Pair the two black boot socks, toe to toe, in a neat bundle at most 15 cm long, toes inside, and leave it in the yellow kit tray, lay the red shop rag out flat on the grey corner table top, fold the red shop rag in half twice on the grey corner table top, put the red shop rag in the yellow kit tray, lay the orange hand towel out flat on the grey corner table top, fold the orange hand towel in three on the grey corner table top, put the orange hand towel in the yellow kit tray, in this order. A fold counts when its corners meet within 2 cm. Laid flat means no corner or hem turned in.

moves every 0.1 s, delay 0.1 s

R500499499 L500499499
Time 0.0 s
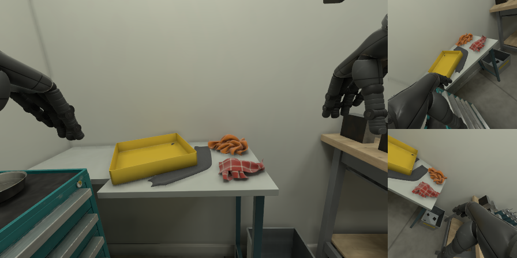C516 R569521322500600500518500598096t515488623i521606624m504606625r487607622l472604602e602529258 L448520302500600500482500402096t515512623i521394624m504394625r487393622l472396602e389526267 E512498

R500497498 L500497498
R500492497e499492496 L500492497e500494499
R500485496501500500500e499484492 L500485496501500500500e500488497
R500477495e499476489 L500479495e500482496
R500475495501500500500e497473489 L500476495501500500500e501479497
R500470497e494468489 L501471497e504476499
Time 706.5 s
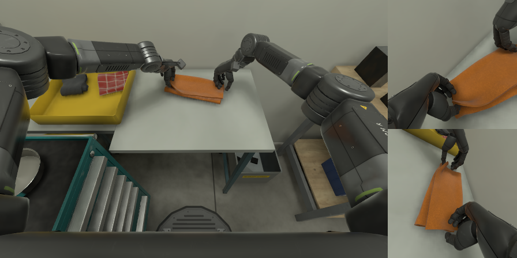C557 R534629391511599492419514556020t515529624i521564626m505564625r488565622l472567610e579569312 L476624394502600507480507402022t515472624i521435625m504435626r487435622l473432609e422546312 E500555

Rm499501501 Lt500496500i500505500m500505500r500506500l500505500
Ri500502500 Lt499496500i500505500m500505500r500506500l500505500
Lt499495500i500505500m500506500r500506499l500505500
Lt500495500i500505500m500506500r500506499l500505500
Rm500502500 Lt500495500i500505500m500506500r500506500l500505500
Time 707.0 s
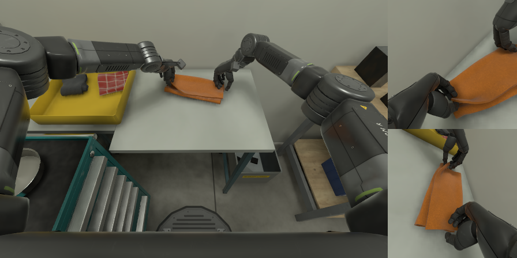C557 R534629391511599492419514556020t515529624i521564625m504564626r488565622l472567610e579569312 L476624394502600507480507402007t515465625i521442626m504443626r487444622l472440609e422546312 E500555

Lt500495500i500506500m500506500r500505500l500505500
Lt500495500i500506500m500506500r500505500l500505500
Ri500501500 L500498498t500493499i500507498m500507499r500504500l500506500
Rm500501501 Li499504499m500503499l501505500
L499498498t501486495i499508497m501505497
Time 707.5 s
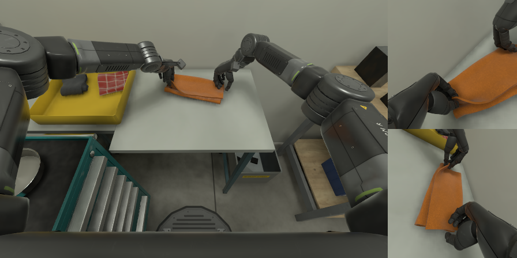C557 R534629391511599492419514556020t515529624i521565625m504565625r488565622l472567610e579569312 L476624394502600507480507402001t515464626i522447626m503449627r487452622l472448610e422546312 E500555

Lt502479493i499511496m501506496
L500499498t502476491i499513495m501507496l500501500
hold
hold
Ri501501501
Lm500508496
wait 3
Ri500501500
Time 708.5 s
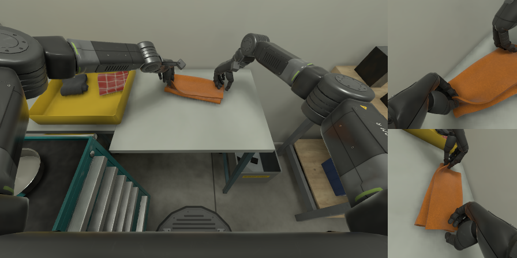C557 R534629391511599492419514556020t515529624i521564625m504564625r488565622l472567610e579569312 L476624393502600507480507402000t515463626i522447626m503449627r487453622l472451609e421546311 E500555

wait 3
Ri499501500
hold
hold
Ri500501501 L499500498501500500500
L499502498502500500500
L498505497504500500500
L498507496505500499500
L497508496505500499500
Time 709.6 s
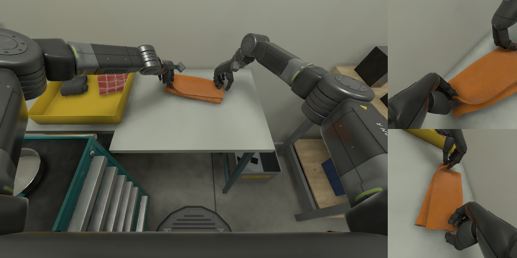C557 R534629391511599492419514556020t515529624i521564626m504564625r488565622l472567610e579569312 L475625393502599510480510403000t515463626i522447626m503449627r487453622l472451609e420547311 E500555

L497508495505500499500
L497507494504500499500
L498505493503500499500
L499504492
Ri501502500 L499504491
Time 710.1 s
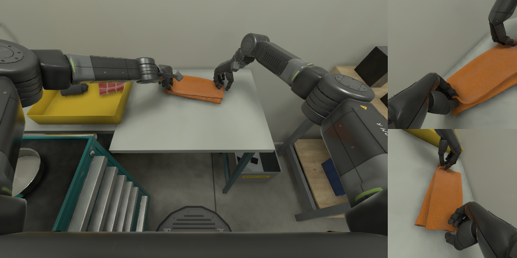C557 R534629391511599492419514556020t515529624i521564626m504564625r488565622l472567610e579569312 L474629391503599517481517403000t515463626i522447626m503449627r487453622l472451609e416550310 E500555

L499503490e496499498
L498502490
L498501491
Rm501501500 L498502493
Ri500501500
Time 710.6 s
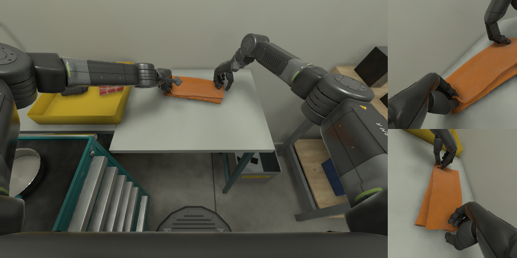C557 R534629391511599492419514556020t515529624i521564625m504565625r488565622l472567610e579569312 L473630388504598517480518404000t515462625i522447626m503449627r487453622l472451609e414551309 E500555

hold
L500501498
Rm499500500
hold
Ri499501500 L500499499
L500496500498500500500
L500491502497500501500
Ri500501501 L501486504495500501500
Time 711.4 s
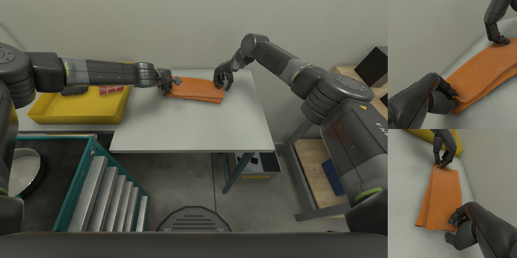C557 R534629391511599492418514556020t515529624i521564625m504564625r488565622l472567610e579569312 L473629387504599516481516403000t515462625i522447626m503449627r487453622l472451609e413550309 E500555

Rm500501501 L502482506495500501500
L502481508495500501500t502480492
L503481510
L503482512498500501500
Ri500502500 L503482514e513492504
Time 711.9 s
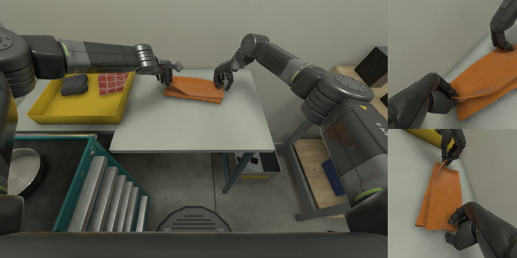C557 R534629391511599492418514556020t515529624i521564626m504564625r488565622l472567610e579569312 L474622391502600509480509402000t514459625i522447626m504455624r487453622l472451609e417544310 E500555

L504482514
Ri501502500 L503485515
L504489514500501500500
L503496514
Ri500502501 L502503514501502500500
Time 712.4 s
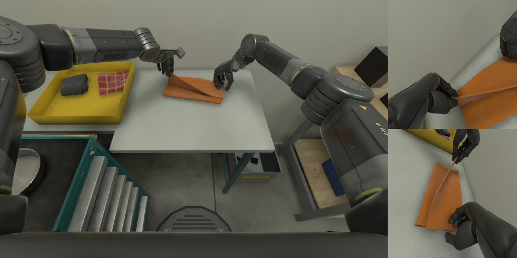C557 R534629391511599492418514556020t515529624i521564625m504564625r488565622l472567610e579569312 L476615398502600508480508402000t514459625i522447626m504455624r487453622l472451609e423542312 E500555

L501508512501502500500
L501507509501502500500
L501505505
hold
hold
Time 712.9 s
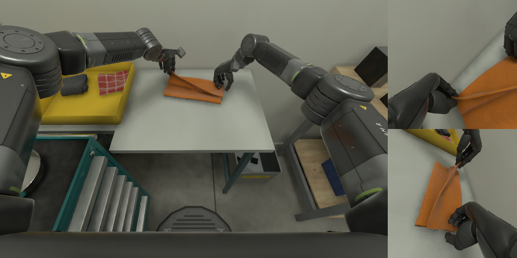C557 R534629391511599492418514556020t515529624i521564626m504564625r488565622l472567610e579569312 L476618403502600509477509403000t514459625i522447626m504455624r487453622l472451609e427548313 E500555

hold
L500499499
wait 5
L501497498500501500500
L501495497
L502491496501501500500
L502488495502501499500
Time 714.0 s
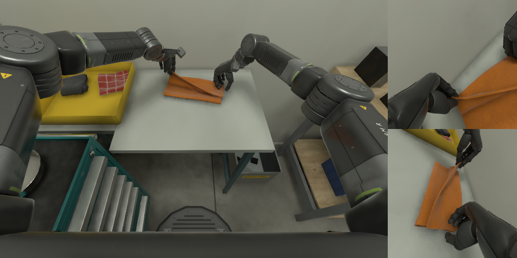C557 R534629391511599492418514556020t515529624i521564626m504564625r488565622l472567610e579569312 L477617403502600509476509403000t514459625i522447626m504455624r487453622l472451609e427547313 E500555

L502486494
L502485494502501499500e495487497
Ri499502500 L503485494502502500500e497488498
L503486494502502500500
L503489495
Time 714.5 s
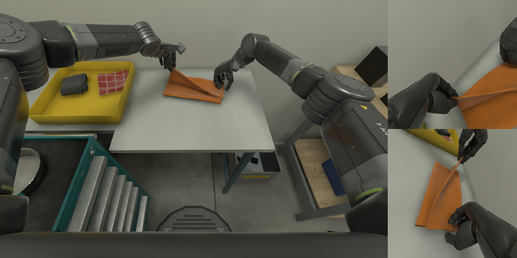C557 R534629391511599492418514556020t515529624i521564625m504564625r488565622l472567610e579569312 L478611401503599512474512404000t514459625i522447626m504455624r487453622l472451609e424542312 E500555

L502492496
Ri500501500
Ri501501500
hold
Rm501500500
L500499499501500500500
Ri500501501
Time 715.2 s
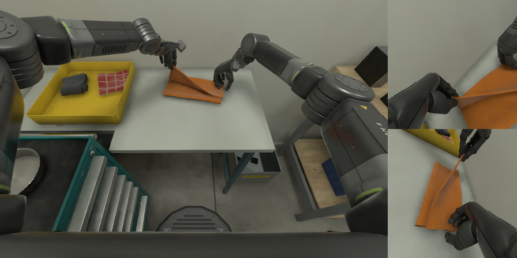C557 R534629391511599492419514556020t515529624i521564625m504564625r488565622l472567610e579569312 L479609400503599513474513404000t514459625i522447626m504455624r487453622l472451609e423540311 E500555

hold
Rm499501500
R500498498t500494500i500509500m499508500r500506500l500506500
R500494497t500488501i500516500m499515500r500510500l500511500
R500488496t500486500i500521499m500520499r500514500l500513500
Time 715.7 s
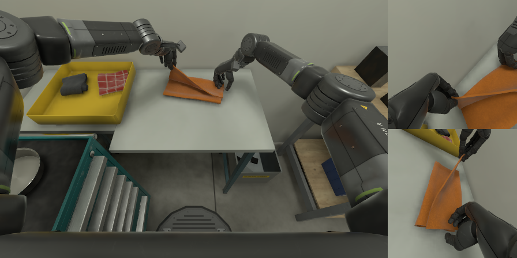C557 R534629391511599492419514556026t515526624i521568625m504568625r488568622l472570610e579569312 L479609400503599513474514404000t514459625i522447626m504455624r487453622l472451609e423540311 E500555

R500482496t500490500i500518499m500517499e506489500
R499480495501503500500i500509499m500506500
R497483493503507502500i500497500m500497501
R496489491505512503500i500493501m500494501
R496493491506516504500i500493501
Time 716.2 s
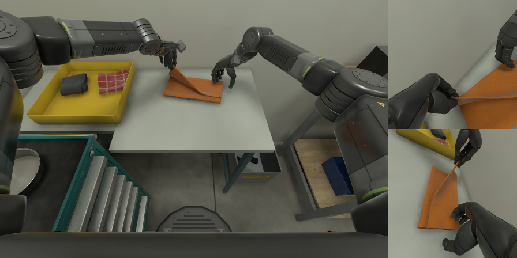C557 R534622389510599494422511561054t515514624i521584625m504583625r488580622l472581610e585565311 L479609400503599513474514404000t514459625i522447626m504455624r487453622l472451609e423540311 E500555

R494494491506518504500m500498500
R494495490506518504500
R493496490506518505500
R493496490506518505500
R493495491506518505500e510497495
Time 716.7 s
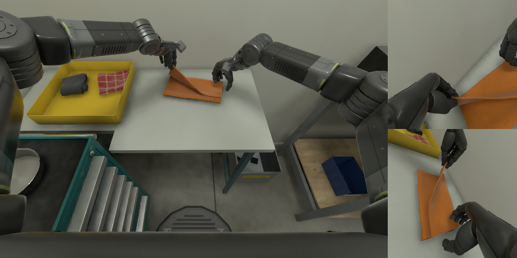C557 R531620385502600502442499582051t515514624i521579626m504580625r488580622l472581610e595563306 L479609400503599513474514404000t514459625i522447626m504455624r487453622l472451609e423540311 E500555

R494496490507518504500e508498496
R493495490507518504500
R493496490506518504500
R494496492505516504500
R495497493505513503500
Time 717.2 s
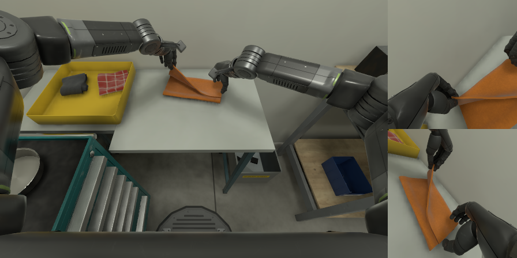C557 R528618381497599513469487594051t515514624i521579626m504580625r488580622l472581610e599564304 L479609400503599513474514404000t514459625i522447626m504455624r487453622l472451609e423540311 E500555

R497498495503508502500
R498498497502504501500
hold
hold
hold
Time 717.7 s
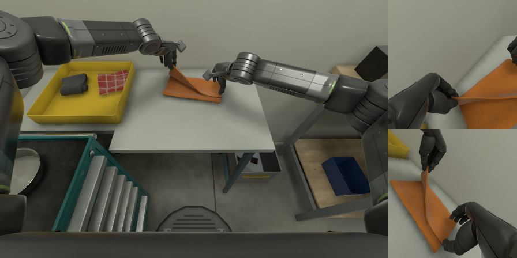C557 R527618380496598517479482596051t515514624i521579626m504580625r488580622l472581610e599566304 L479609400503599513474514404000t514459625i522447626m504455624r487453622l472451609e423540311 E500555

R493500498501502500500
R485502496503505501500
R476505494504507501500
R473507494505508501500
R472508495505507500500e476510509
R474509497505507500500
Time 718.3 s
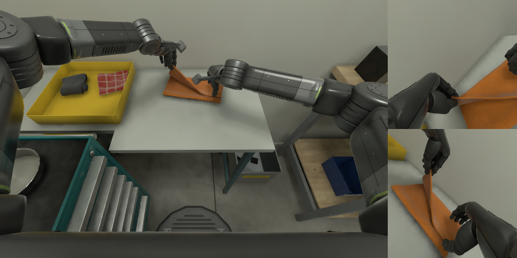C557 R519619379497598522486478597051t515514624i521579626m504580625r488580622l472581610e594570306 L479609400503599513474514404000t514459625i522447626m504455624r487453622l472451609e423540311 E500555

R479509501
R484511504
R489511507
R491509508
R495505509
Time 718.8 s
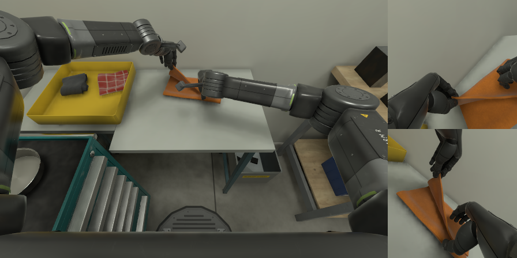C557 R510625380498597526492474596051t515514624i521579626m504580625r488580622l472581610e584574309 L479609400503599513474514404000t514459625i522447626m504455624r487453622l472451609e423540311 E500555

R498501510
R501499511
R501498511
R504497509
R507496506
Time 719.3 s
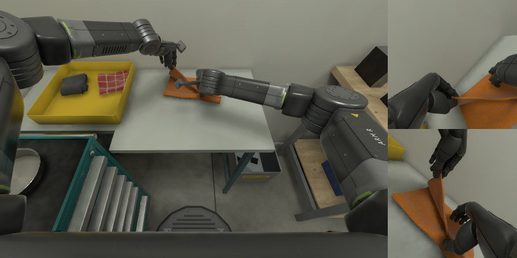C557 R509626386498597526492474596051t515514624i521579626m504580625r488580622l472581610e580575310 L479609400503599513474514404000t514459625i522447626m504455624r487453622l472451609e423540311 E500555

R510496503
R512496501
R513496500e510495498
R514495500
R515495499
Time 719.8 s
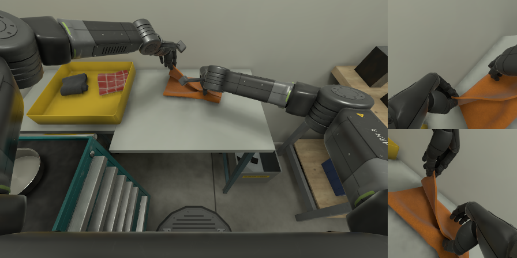C557 R513625388498597526492474596051t515514624i521579626m504580625r488580622l472581610e583574309 L479609400503599513474514404000t514459625i522447626m504455624r487453622l472451609e423540311 E500555

R515495499
R516496499
R514496498
R513496498
R510497498
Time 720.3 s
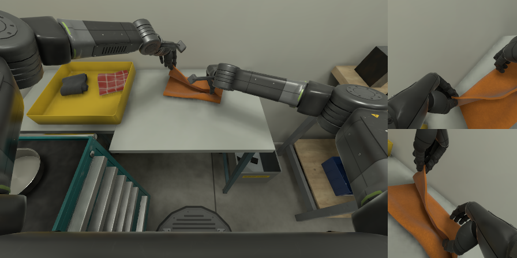C557 R520623388498597526492474596051t515514624i521579626m504580625r488580622l472581610e589572308 L479609400503599513474514404000t514459625i522447626m504455624r487453622l472451609e423540311 E500555

R506498499
hold
R500499499
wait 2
R501499498499500500500t500505500i500495500m500495500r500495500l500497500
R501499497
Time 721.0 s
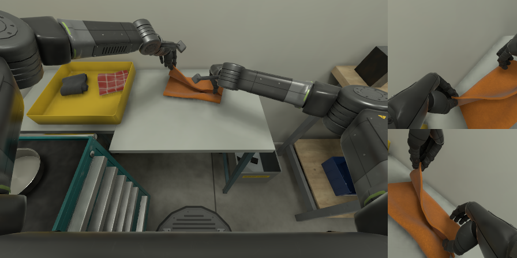C557 R523623388498597526492474596050t515514624i521579626m504580625r488580622l472581610e591572307 L479609400503599513474514404000t514459625i522447626m504455624r487453622l472451609e423540311 E500555

R501499497499500500500i500495500m500495500r500495500l500497500
R500500496499500500500t500504500i500494500m500495500r500495500l500496500
R500500496t500504500i500494500m500495500r500495500
R500500496498500500500t500504500i500494500m500495500r500495500l500496500
R501500496t500504500i500494500m500495500r500495500l500496500
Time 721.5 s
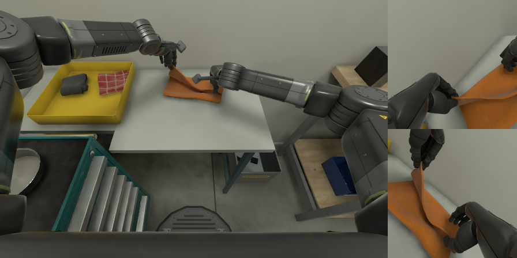C557 R523623386498597524492476597034t515521624i521570626m504571625r488571622l472575610e592572307 L479609400503599513474514404000t514459625i522447626m504455624r487453622l472451609e423540311 E500555

R501500496498500500500t500504500i500494500m500495500r500495500l500496500
R501500496t500504500i500494500m500495500r500495500l501495500
R500500496499500500500t500504500i500494500m500495500r500495500l501495500
R500500496499500500500t500504500i500494500m500495500r500495500l500495500
R500500496498500500500t500505500i500494500m500495500r500495500l500494500
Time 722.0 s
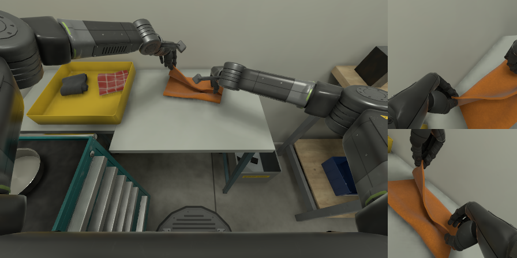C557 R523624385498598521492479597019t515527624i521560626m504562625r488563622l473568610e592572306 L479609400503599513474514404000t514459625i522447626m504455624r487453622l472451609e423540311 E500555

R501500496t500505500i500494500m500495500r500495500l500494500
R501499496499500499500t500505500i500494500m500495500r500495500l500494500
R500499496499500499500t500505500i500493499m500495500r500495500l500494500
R500499496498500500500t500505500i500493499m500495500r500494500l500494500
R500500496t499505500i500494499m500495500r500494500l500494500e500496501
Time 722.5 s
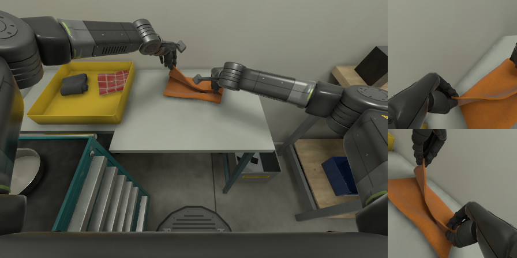C557 R524624383499598519492481598005t516534625i521551626m504555625r488556622l472559610e593571306 L479609400503599513474514404000t514459625i522447626m504455624r487453622l472451609e423540311 E500555

R501500496499500500500t499506500m500495500r500494500l500494499
Rt500507500m500495500r500494500l500494499
Rt500506499i500498499l500495500
Rt501513496i499493498m500497499
Rt502522492i498489495m501495497
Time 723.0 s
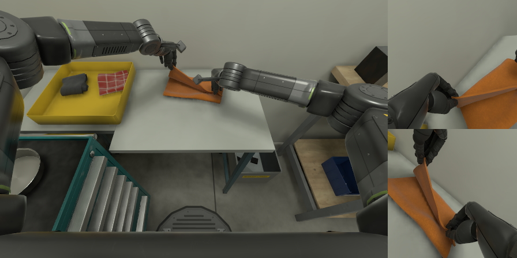C557 R524625382499598518492482598000t514536626i522549625m504549626r487547622l472550609e593570306 L479609400503599513474514404000t514459625i522447626m504455624r487453622l472451609e423540311 E500555

Rt503527489i498487494m501494496
hold
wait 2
R500496500499501500500 L499499499
R501492500499502500500
R502488502499503500500 L498499499499499500500
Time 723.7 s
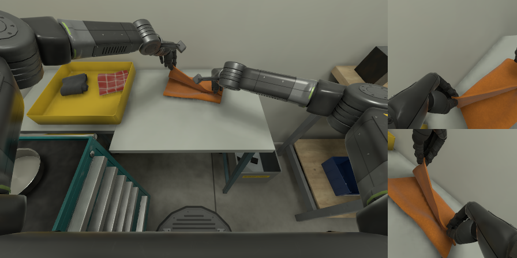C557 R524624383499599517493483598000t514538625i520550625m505549625r488547622l472549610e593570306 L479609400503599513474514404000t514459625i522447626m504455624r487453622l472451609e423540311 E500555

R502486502498504500500 L498498498499498500500
R502484504498504500500 L498498498499498500500
R502484504498504500500 L498498499499498500500
R502484505498504500500 L498499499499498500500
R502485506498503500500 L498499499499498500500
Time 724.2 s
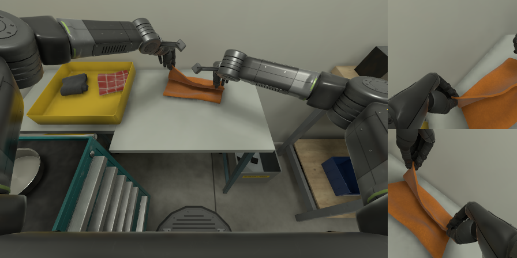C557 R525618384500599514499486599000t514538625i520550625m505549625r488547622l472549610e592567308 L478609400503599512476512404000t514459625i522447626m504455624r487453622l472451609e423540311 E500555

R501485508499503500500
R501486508499503500500 L498499499499498500500
R501485508499503500500 L498498499
R501486508498503500500 L498498499
R501488506 L498498499500499501500
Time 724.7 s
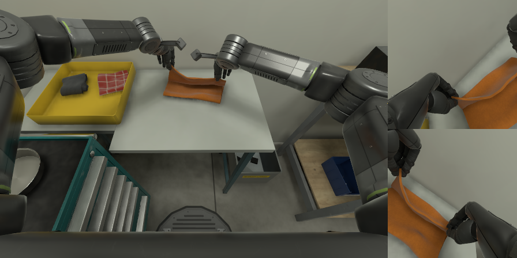C557 R526612388500599512504488599000t514538625i520550625m505549625r488547622l472549610e589564309 L477609400503599510479510403000t514459625i522447626m504455624r487453622l472451609e424540311 E500555

R500491504499502500500
R501494502
hold
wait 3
R500496502501500500500 L500496501501500499500
R501492506502500499500 L500492504502501499500
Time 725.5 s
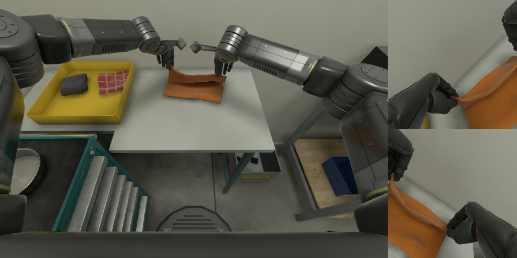C557 R526609390500599510506490599000t514538625i520550625m505549625r488547622l472549610e587562311 L476609400502599510480510403000t514459625i522447626m504455624r487453622l472451609e424540311 E500555

R502487511504499499500 L500487509503501499500
R503484515504499500500e495491503 L501484512504502499500
R504484517505499500500 L501485515505502499500
R504487518506499500500 L501488516506502499500
R504495519507499499500 L502494518507501499500
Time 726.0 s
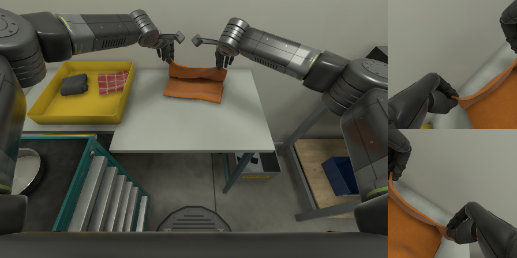C557 R527603397501599516505484599000t514538625i520550625m505549625r488547622l472549610e585559312 L477603406504599516478516404000t514459625i522447626m504455624r487453622l472451609e425540312 E500555

R504500521508500500500 L504500519507501498500
R504505519508500500500 L504505518507500498500
R503508515507500500500 L502508515506500498500
R502511509 L502510510505500499500
R501512504503500500500 L501512504e508510502
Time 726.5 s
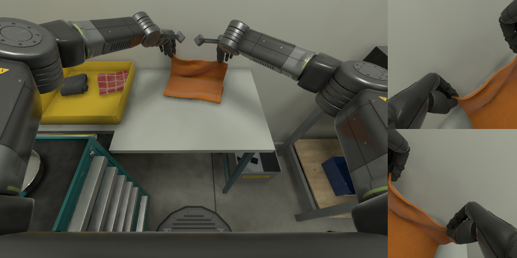C557 R529604406501596526504474596000t514538625i520550625m505549625r488547622l472549610e583562312 L478604414506597525477526406000t514459625i522447627m504455624r487453622l472451609e429545313 E500555

R501511502 L501511501502500500500e507506501
R500508500502500500500 L500508500
R500503500 L500504500
R500501499 L499501499501499500500
hold
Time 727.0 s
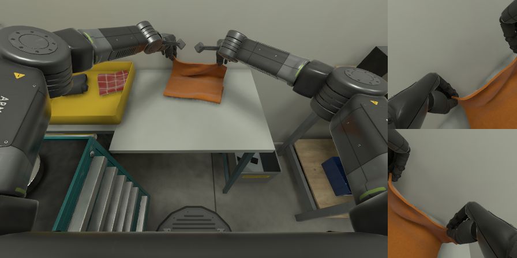C557 R529609408501596529504470595000t514538625i520550625m505549625r488547622l472549610e582565312 L478609416507596528477528407000t514459624i522447627m504455624r487453622l472451609e432548314 E500555

hold
hold
L500499498
hold
hold
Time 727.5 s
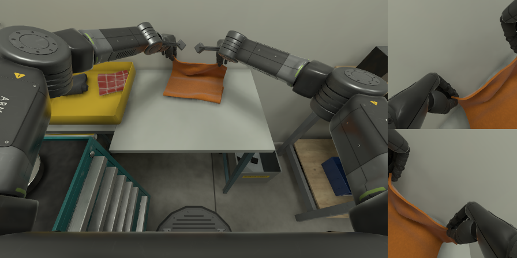C557 R529609408501596530504470595000t514538625i520550625m505549625r488547622l472549610e582565312 L478609416507596528478529407000t514459624i522447627m504455624r487453622l472451609e432548314 E500555

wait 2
R499497494499500500500 L499498494
R498495489 L498497489499501500500
R497494483499500500500 L496496482
R496496479499500500500e510496497 L496497478498500500500
R496499476 L496500475
